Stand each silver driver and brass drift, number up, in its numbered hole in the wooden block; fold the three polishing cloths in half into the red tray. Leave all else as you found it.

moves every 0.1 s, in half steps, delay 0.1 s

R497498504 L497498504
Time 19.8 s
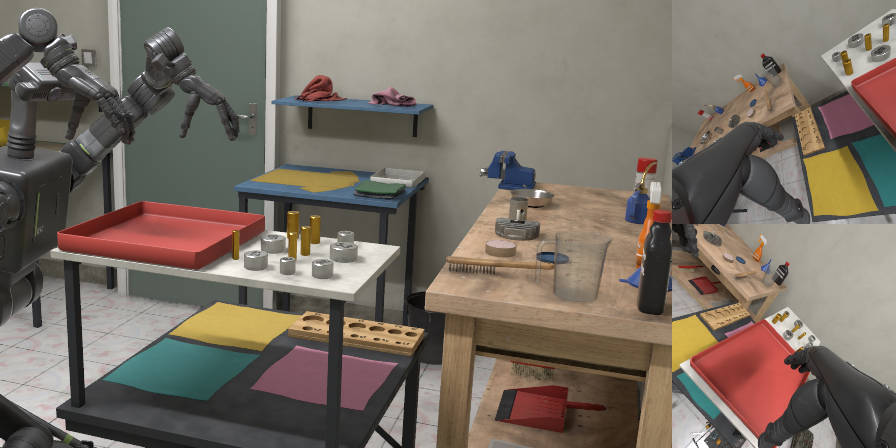C514 R387558644500600500600500492096t515488623i521606624m504606625r487607622l472604602e312559613 L426568724500600500400500507096t515512623i521394624m504394625r487393622l472396602e378551795

R497494504 L496494502
R495484503e487482505 L495484503e509502495
R495470503499500498500e475462508 L495470503499500498500e511498492
R493458504e472448510 L495460503e511486490
R493452504e476442510 L495452503e504478487
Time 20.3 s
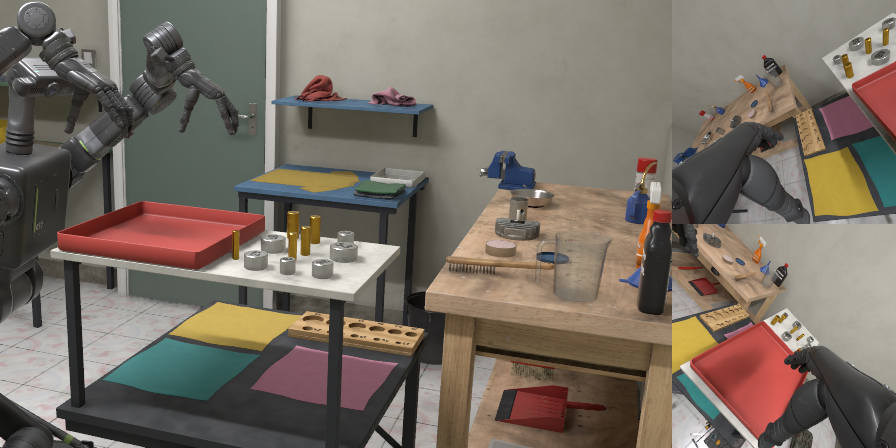C514 R386554644500600500600500492096t515488623i521606624m504606625r487607622l472604602e309555614 L426563724500600500400500507096t515512623i521394624m504394625r487393622l472396602e379551794

R495444503e480436513 L496444502e502472483
R499446503e482438514 L499446503e499470485
R501450502e485444510 L499452503e498470488
R501456502e488450506 L499458503e497470490
R501458502e489450506 L499458503e497468490
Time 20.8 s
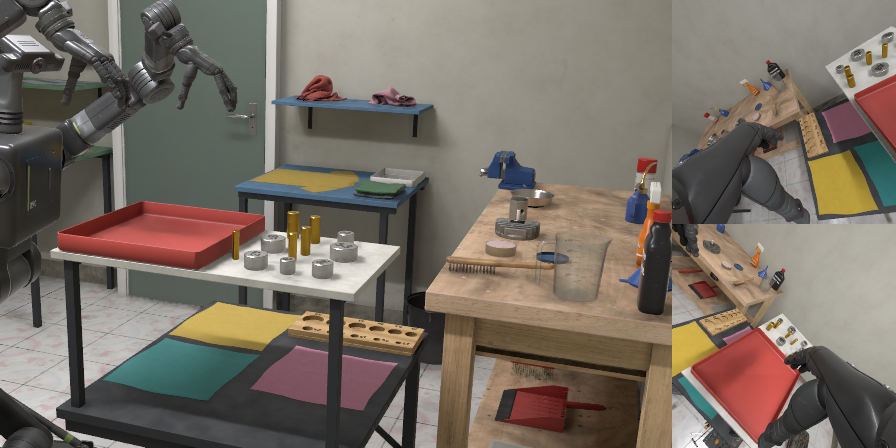C514 R385541644500600500600500492096t515488623i521606624m504606625r487607622l472604602e304539617 L425550724500600500400500507096t515512623i521394624m504394625r487393622l472396602e379543791

R499460503e488452504 L502460504e498468492
R500456504e489450506 L501460502e498468492
R500456504e491450505 L499458503e497468490
R501456502e492450506 L499456503e499468489
R501458502e493454504 L502458504e500468491
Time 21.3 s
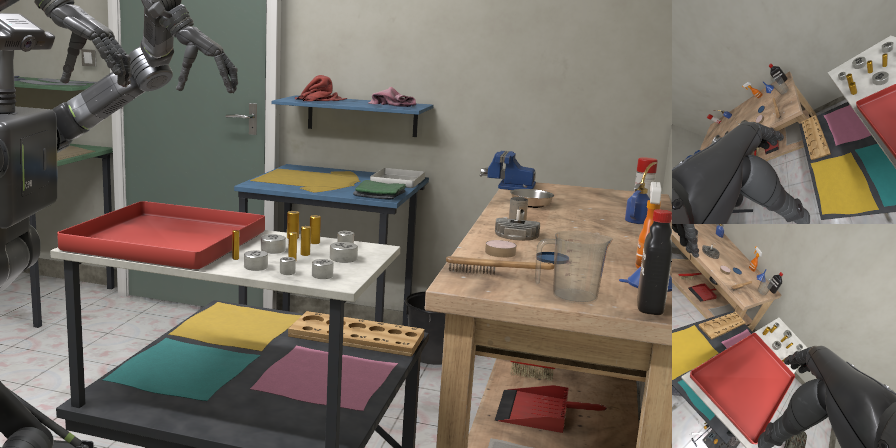C514 R386530644500600500600500492096t515488623i521606624m504606625r487607622l472604602e302526619 L425539724501600500400501507096t515512623i521394624m504394625r487393622l472396602e379535789

R501458502e495454503 L501460502e500468491
R499460503e495454503 L501462502e501468493
R500456504e494452505 L499458503e500468491
R502460504e496454505 L500460504e502470490
R501460502e497456504 L500460504e503472489
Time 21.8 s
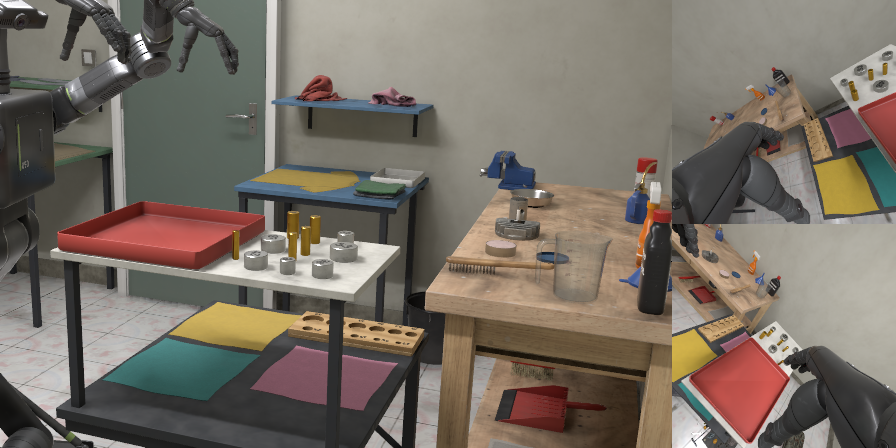C514 R386520644500600500600500492096t515488623i521606624m504606625r487607622l472604602e300513620 L426530724501600500400501507096t515512623i521394624m504394625r487393622l472396602e379527787

R501460502e496458502 L501462502e503472489
R499460503e496456502 L501462502e505474488
R499468503e496458500 L499468503501500502500e509478491
R499476503500500500500e495468498 L499478503e510488493
Re497482499 L499488503e507500492
